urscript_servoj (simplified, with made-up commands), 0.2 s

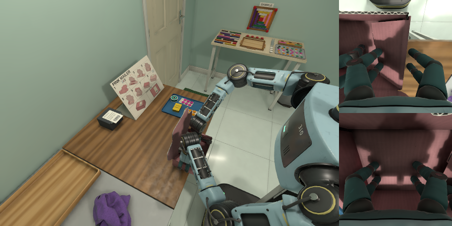R joints 81 18 -124 83 84 -52 -20, 439 -81 777, 0 0 -100, 0 100 0, 68, tips 18 -42 131, 19 43 131, -19 43 131, -19 -43 131. L joints 31 13 -52 86 32 -97 -41, 435 51 812, 0 -1 -100, 1 100 -1, 53, tips 19 34 131, 19 -35 131, -19 -36 131, -19 34 131. Torso joints 756. Base. Camera 343 461 1636, 29 -62 -72, -90 -43 0
right: servoj([1.4103, 0.3066, -2.1707, 1.4510, 1.4747, -0.9140, -0.3447])
right: rq_move(100)
right: set_thumb([0.018, -0.042, 0.131])
right: set_index([0.019, 0.043, 0.131])
right: set_middle([-0.019, 0.043, 0.131])
right: set_ring([-0.019, -0.043, 0.131])
left: servoj([0.5484, 0.2214, -0.9130, 1.5073, 0.5641, -1.6845, -0.7166])
left: rq_move(135)
left: set_thumb([0.019, 0.034, 0.131])
left: set_index([0.019, -0.035, 0.131])
left: set_middle([-0.019, -0.036, 0.131])
left: set_ring([-0.019, 0.034, 0.131])
set_torso([0.756])
set_base([0.000, 0.000, 0.0000])

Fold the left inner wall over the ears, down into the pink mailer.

right: servoj([1.3935, 0.3032, -2.1783, 1.4359, 1.4626, -0.8963, -0.3414])
right: rq_move(87)
right: set_thumb([0.019, -0.045, 0.131])
right: set_index([0.019, 0.045, 0.132])
right: set_middle([-0.019, 0.042, 0.131])
left: servoj([0.5515, 0.2185, -0.9173, 1.5006, 0.5591, -1.6831, -0.7165])
left: rq_move(134)
left: set_middle([-0.019, -0.035, 0.131])
set_torso([0.755])
set_base([0.000, 0.000, -0.0001])
